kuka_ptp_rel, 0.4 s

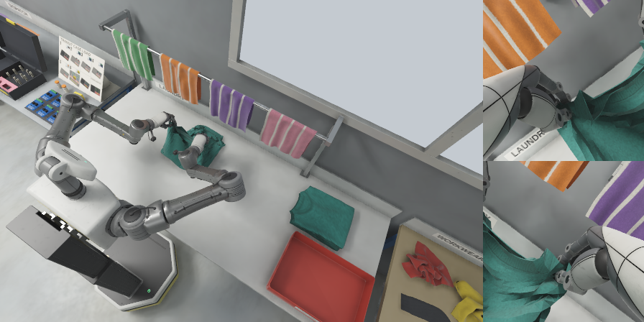R joints 86 56 -111 120 -5 -64 121, 679 -105 231, 51 10 -85, 84 15 52, 0, tips 18 49 132, 27 62 136, 6 61 135, -11 55 132. L joints 66 57 -87 120 -4 -65 101, 680 112 231, 51 -10 -85, -84 16 -52, 0, tips 19 -50 132, 29 -62 136, 6 -62 136, -11 -55 131. Torso joints 761. Base. Camera -36 -645 1461, 50 20 -84, 51 -85 11

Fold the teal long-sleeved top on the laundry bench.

R: PTP_REL {A1 -1.42, A2 -2.55, A3 1.21, A4 -9.58, A5 -1.75, A6 5.05, A7 1.57}
L: PTP_REL {A1 0.11, A2 -3.40, A3 0.66, A4 -9.88, A5 -1.82, A6 5.30, A7 0.83}
